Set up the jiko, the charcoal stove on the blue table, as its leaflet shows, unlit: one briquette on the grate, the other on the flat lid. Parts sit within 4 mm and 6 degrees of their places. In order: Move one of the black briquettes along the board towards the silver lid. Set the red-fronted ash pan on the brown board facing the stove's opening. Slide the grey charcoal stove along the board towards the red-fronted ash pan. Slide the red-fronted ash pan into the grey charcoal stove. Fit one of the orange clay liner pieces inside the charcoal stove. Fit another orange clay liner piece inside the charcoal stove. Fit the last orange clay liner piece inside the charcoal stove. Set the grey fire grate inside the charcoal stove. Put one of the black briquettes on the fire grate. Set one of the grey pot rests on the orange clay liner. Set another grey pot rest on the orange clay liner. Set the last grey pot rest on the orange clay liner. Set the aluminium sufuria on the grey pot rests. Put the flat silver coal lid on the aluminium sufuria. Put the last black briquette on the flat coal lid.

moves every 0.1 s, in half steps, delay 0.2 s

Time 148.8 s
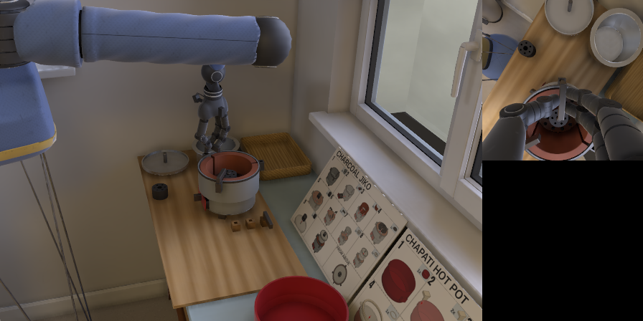C530 R479714656496599509569496572006t500485675i515513677m485513677e516592552

R497504499
hold
hold
hold
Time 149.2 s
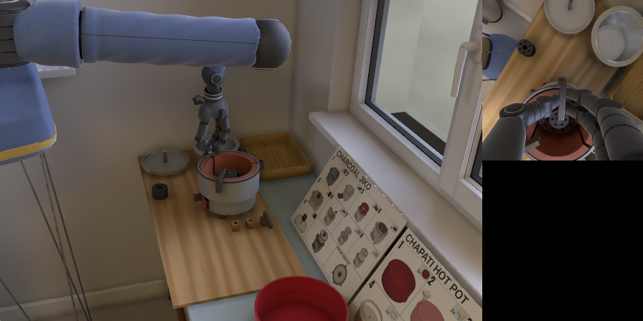C530 R479715656496599509570496572006t500485675i515513677m485513677e516593552

hold
R493504504490500492500
R491510508483500485500
R491516508487500487500
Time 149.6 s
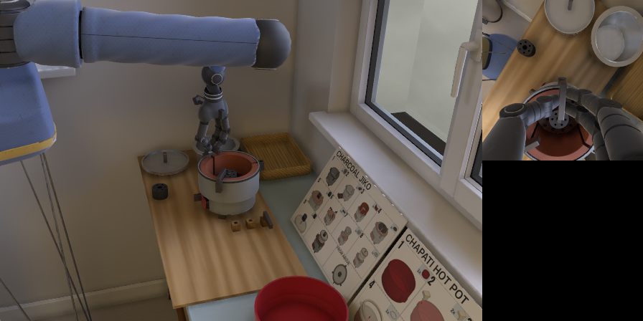C530 R479715656496600509570496572006t500485675i515513677m485513678e516593552

R495516503e492502524
R499514498
R499510498
R497510499
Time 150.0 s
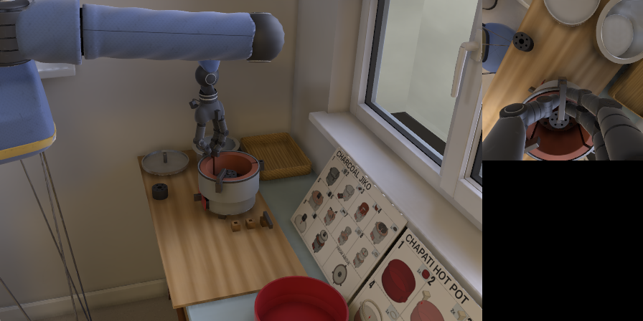C530 R478719657503600501569497572006t500485675i515513677m485513678e513592562

R498504501
hold
hold
Rt500517493i500486494m500486494
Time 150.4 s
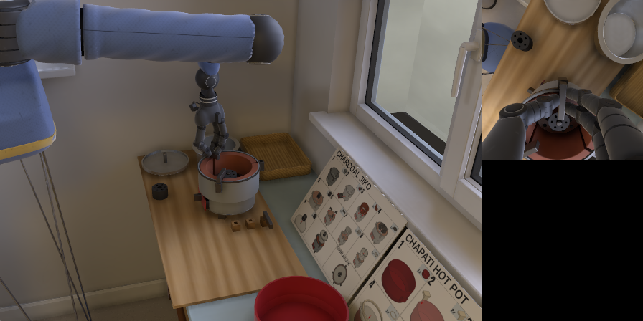C530 R478721657503600502569497572006t500485675i515513677m485513678e513593563

Rt500506498i500495498m500495498
Rt500499500i500501500m500501500
R497496499t500498500i500502500m500502500
R497494499t500497500i500503500m500503500
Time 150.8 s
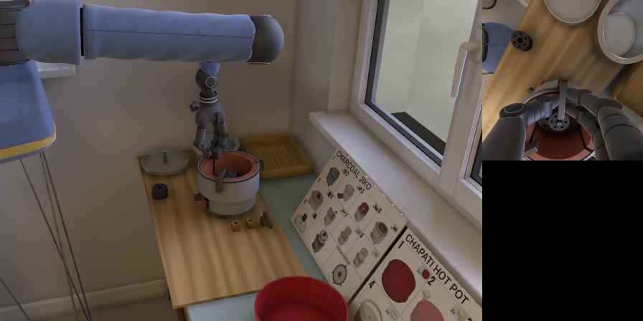C530 R479721657503600502569497572008t500483676i515514678m485514678e513593563

R497488502t500497500i500504500m500504500
R497470502t500494500i500506500m500507500
R499450498502500499500t500496500
R513430480508506495500i500504500
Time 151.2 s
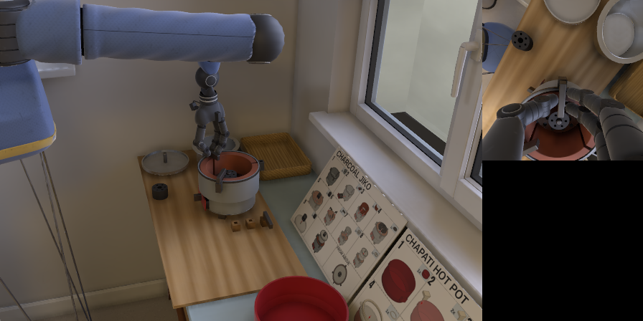C530 R479719657503600502569497572015t500480676i515517678m485517678e513593563

R530426458517510489500e527450412
R551450435525516484500e529454380
R567486418531522478500t500499501e525486355
R576512410530526476500e518518345
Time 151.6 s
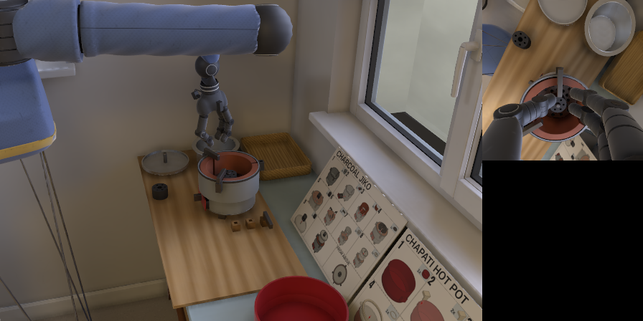C530 R485705649511599513573483566023t500477676i515522678m485522678e518582546

R579526408527526476500e507536349
R579534408518526484500e498536365
R580534410509526492500e494528381
R580538412503526498500e492522397
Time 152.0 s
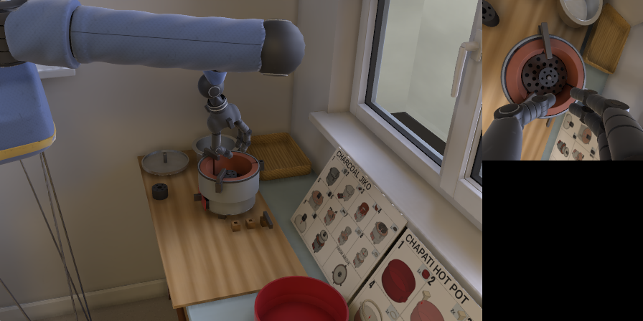C530 R501709633528592526579462548024t500476677i515522678m485522678e520585523

R577546416501524502500e489522410
R569556426496522512500e490520438
R558570438492518524500e491524468
R543584459486512535500
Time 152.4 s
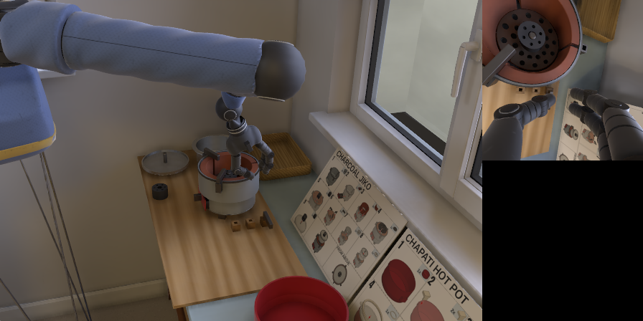C530 R518718615532592523586462532024t500476677i515522678m485522678e519590502

R527588476483506541500
R512574490484502538500
R505552497488502529500e501526547
R499526498493500516500
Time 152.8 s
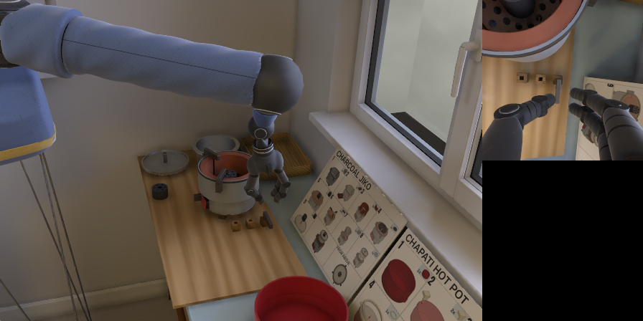C530 R526736606508599511595489528024t500476677i515522678m485522678e518596501

hold
hold
hold
hold
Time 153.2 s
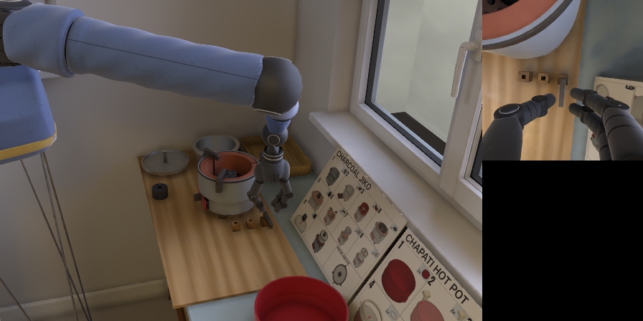C530 R527742605498600507596500528024t500476677i515522678m485522678e518599507

hold
hold
R498512504
R496526505500502500500
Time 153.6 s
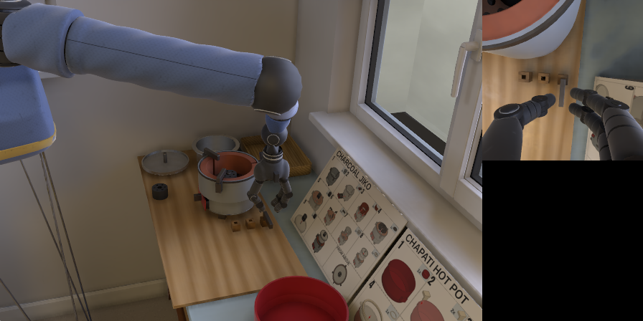C530 R527742606498600507596500528024t500476677i515522678m485522678e518600507

R494538506
R498538504
R497534502e497522514
R497526502e497516511
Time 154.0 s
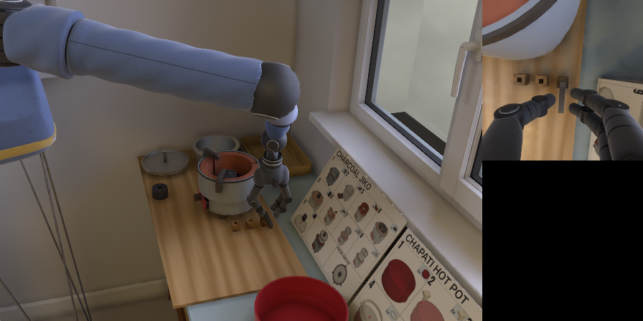C530 R526748607498600507596500528024t500476677i515522678m485522678e517603509

R497512502e498510508
hold
hold
hold
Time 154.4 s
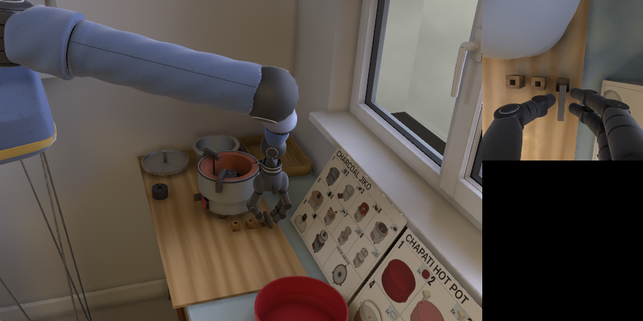C530 R526753607498600506596500528024t500476677i515522678m485522678e517606512

hold
hold
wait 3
Rt500506500i500496501m500495500
hold
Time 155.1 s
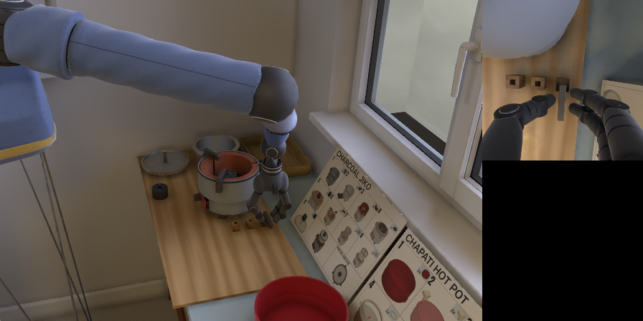C530 R526753607498600507596500528024t500476677i515522678m485522678e517606511

Rt500506500i500496500m500495500
Rt500506500i500494500m500495500
Rt500503500i500494500m500495500
Rt500499500i500495500m500495500
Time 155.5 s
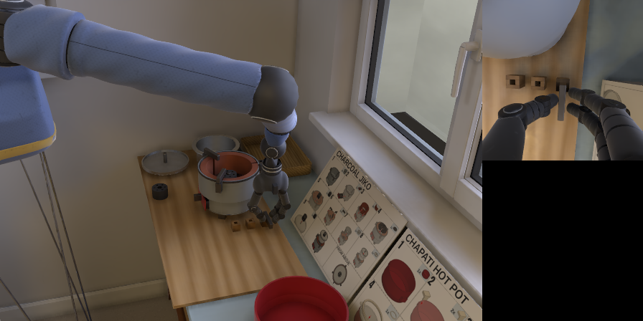C530 R526753607498600507596500528014t500482677i515519678m485517678e517606511

Rt500502499i500499499m500499499
Rt500512495i500493497m500494497
Rt500522490i500487494m500487494
Rt500527486i500481491m500481491
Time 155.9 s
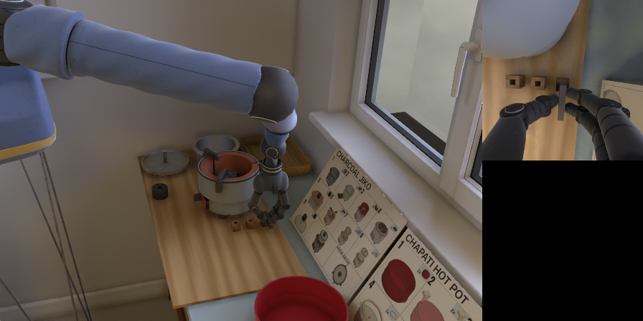C530 R526753607498600507596500528010t500483677i515515678m485515678e517606511

R498484501t500525487i500480491
R498462501t500524488
R497432502500498500500m500481492
R495404503500492500500e508448483
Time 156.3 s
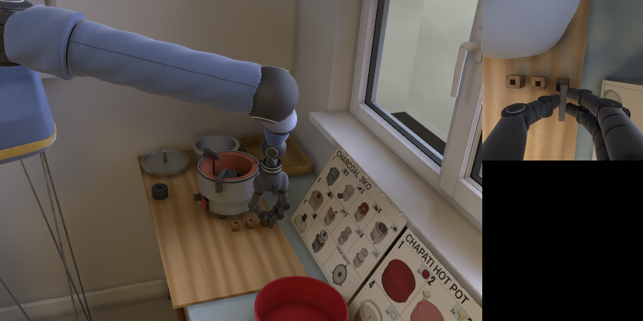C530 R526753607498600507596500528006t500486676i515514678m485514677e517606511

R495386508500476500500e510434489
R495382515499454503500e510426505
R492396521499436503500e510428524
R491418527498424501500
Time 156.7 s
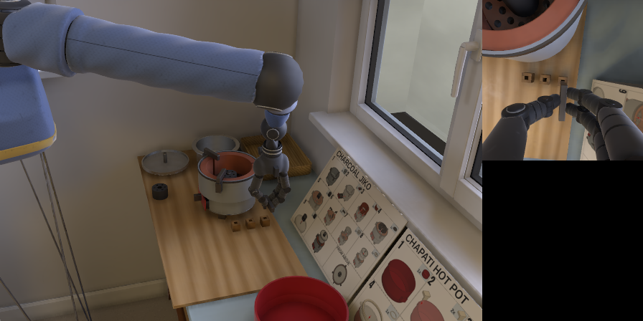C530 R526735607498600507594499535006t500486676i515514678m485514677e519595507

R492438529498418501500
R491454527499418503500
R491464527499418503500e504460552
R490472525499418503500e503462554
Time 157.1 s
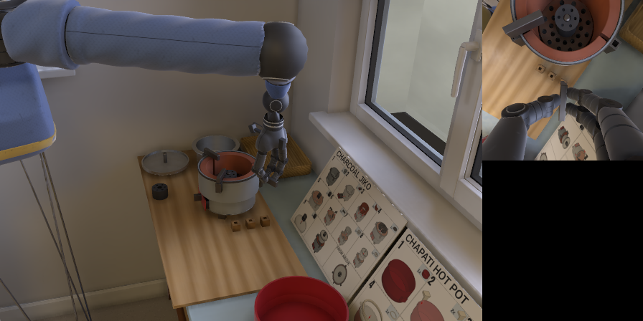C530 R525717612495600505564500577006t500486676i515514678m485514677e520582512

R491476527501418502500e499468555
R490482525501420502500e497472556
R491482527500420500500e497472559
R490484525500420500500e495472560
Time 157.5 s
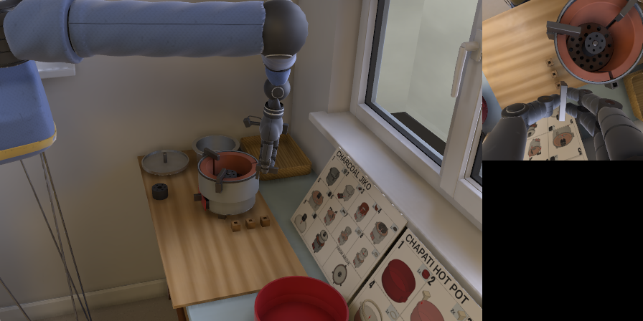C530 R523712617491600501508500600006t500486676i515514678m485514677e520574522

R490488525501420502500e494472558
R490488525501420502500e493472556
R492488524501420502500e492472555
R490490525503418501500e493486542
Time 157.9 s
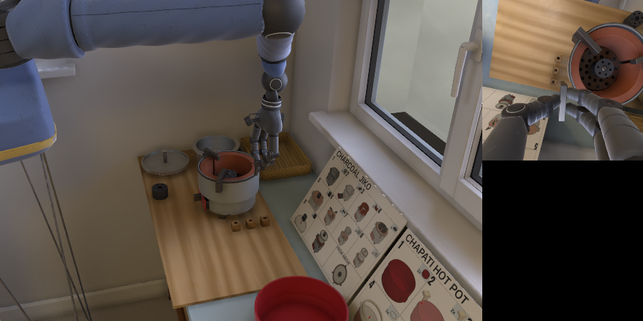C530 R522710623491600496451499587006t500486676i515514678m485514677e519567534

R490488525503418501500e496502531
R489488524503418501500e493496535
R490488525504420502500e491480541
R489490524502420503500e492488536
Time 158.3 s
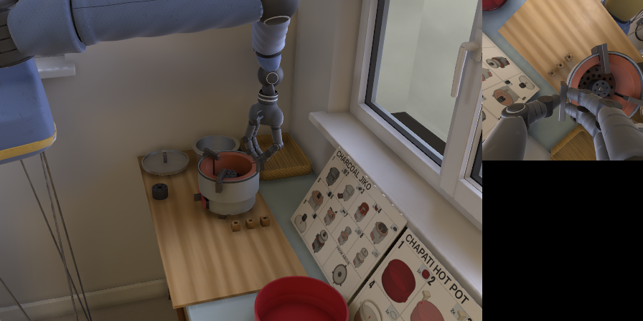C530 R520708628494600493410498544006t500486676i515514678m485514677e518563542

R489488524503420501500e496504524
R490488522503420501500
R490490522504420502500e494494525
R492492524504420502500e498508515
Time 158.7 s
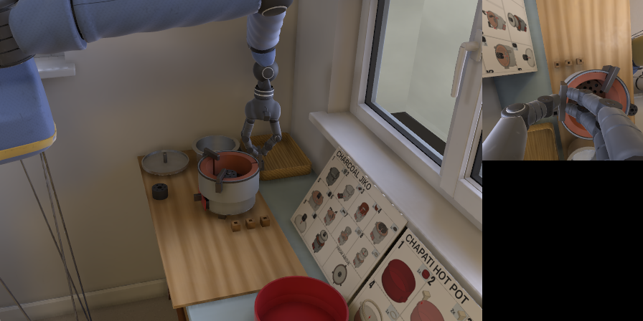C530 R519707633497600492401496487006t500486676i515514678m485514677e516560549

R492490524506420501500
R490492522506422501500
R489492521504422502500e495494515
R490494522504424502500e500512507
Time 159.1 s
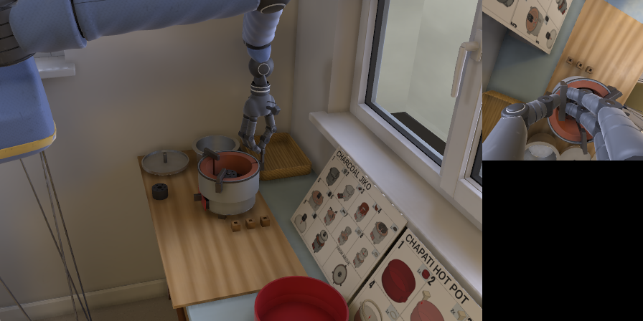C530 R518705638499600494425495434006t500486676i515514678m485514677e516558552

R492498521504426502500
R494500520506428501500
R492504521506430501500e500516504
R491508520506432501500e502526503
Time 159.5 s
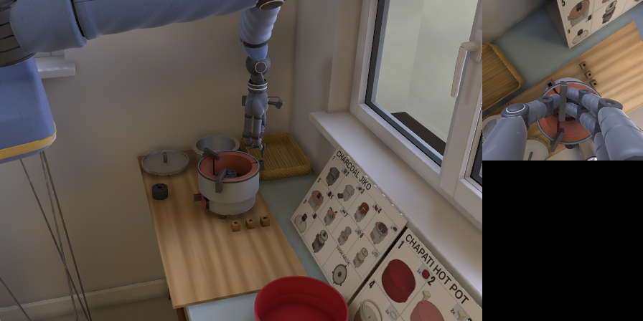C530 R516705642500600496472497404006t500486676i515514678m485514677e515557555

R494518513504446502500
R497524511503466501500
R496524505502484499500
R495510503502494499500
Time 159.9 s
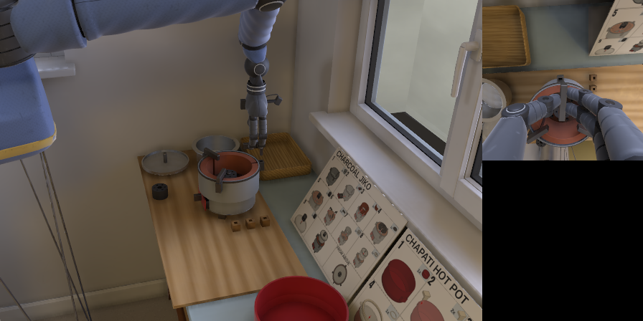C530 R516708646500600500522500402006t500486676i515514678m485514677e514560557

hold
R497496499500500500500
hold
hold
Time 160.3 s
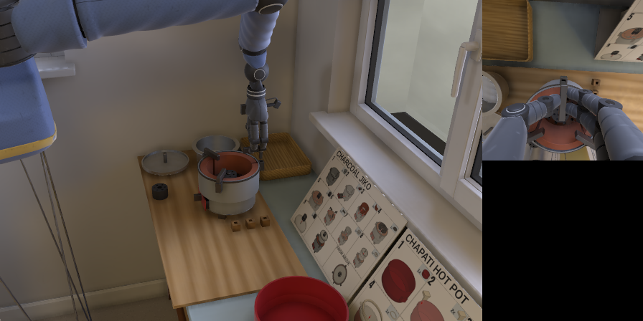C530 R515711647500600501527501404006t500486676i515514678m485514677e514561557

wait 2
R497498502491500496500
R496502505484498493500e488516548
R494504509e492528536
R495504503e499528510
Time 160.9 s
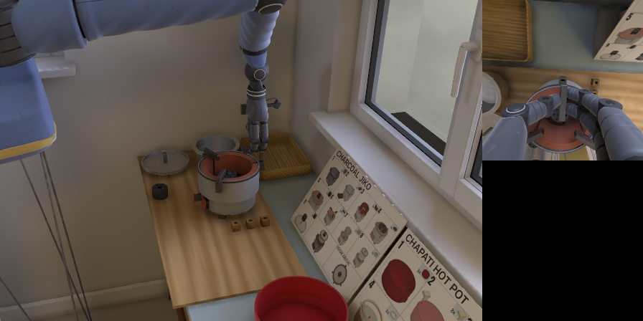C530 R516711647501600498527498404006t500486676i515514678m485514677e514561560

R497502499499500498500e500522504
R498504497
R497506499
R497506502
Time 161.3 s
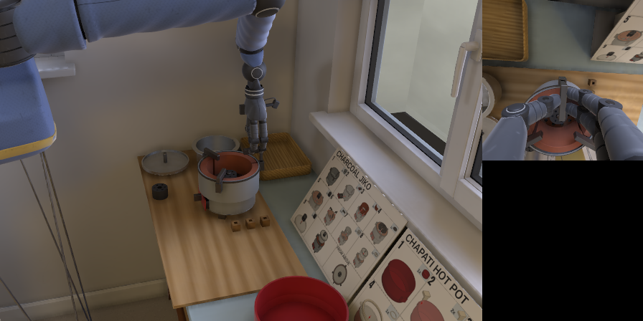C530 R515713647503600493527492404006t500486676i515514678m485514677e513565563

hold
R497498502
hold
Rt500523489i500480491m500480491
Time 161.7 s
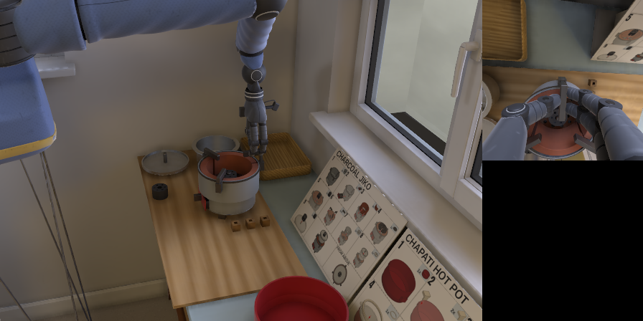C530 R515714647503600493528492404006t500486676i515514678m485514677e513566563

hold
hold
R497502499
R497510499
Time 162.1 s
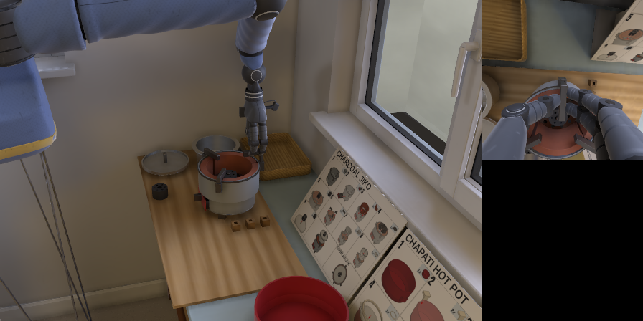C530 R515715647503600493528493404006t500486676i515514678m485514677e513566563

R496516500500502500500
R497516502
R498514501
R497512499
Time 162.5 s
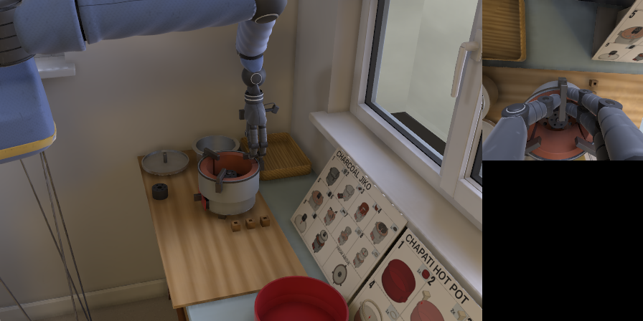C530 R515717647503600493527493404006t500486676i515514678m485514677e513568564

R497506499
R497502499
hold
R496498500
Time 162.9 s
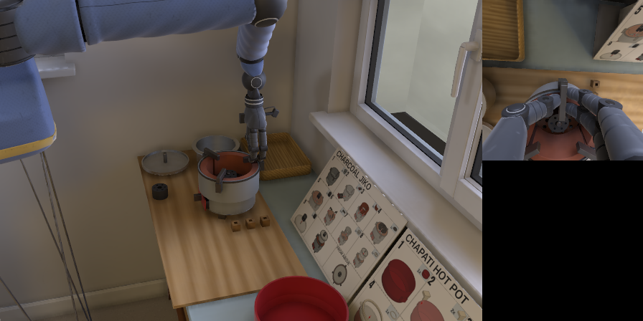C530 R515720647503600493527493404006t500486676i515514678m485514677e513570564

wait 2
Rt500517492i500484493m500485493
Rt500506498i500495498m500495498
R496494500t500499500i500501500m500501500
Rt500498500i500502500m500502500
R496492500t500497500i500503500m500503500
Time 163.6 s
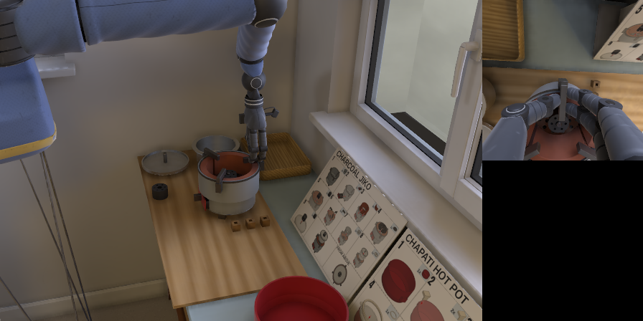C530 R515721647503600493527493404007t500485676i515514678m485515677e513571564

R497488502t500497500i500504500m500504500
R497472502t500494500i500506500m500506500
R493456504502502499500m500504500
R475448520515510490500t500496500i500503500
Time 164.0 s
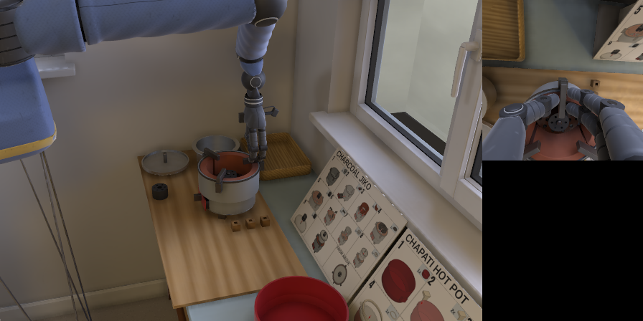C530 R515719647503600493527493404014t500482677i515518678m485518678e513570564

R450452541531518481500m500501500
R427470560544526477500
R412494574553532476500e510540478
R406512580551536484500e503560498
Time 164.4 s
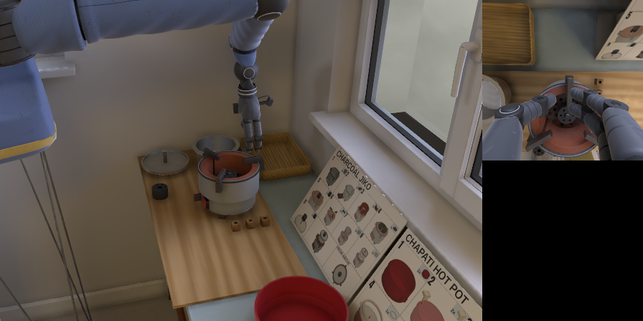C530 R511710652510599504520502402023t500477677i515523678m485522678e515565558

R405518586543534494500e496570524
R409522585532534506500e489570542
R408520586523534514500
R412528581518532517500
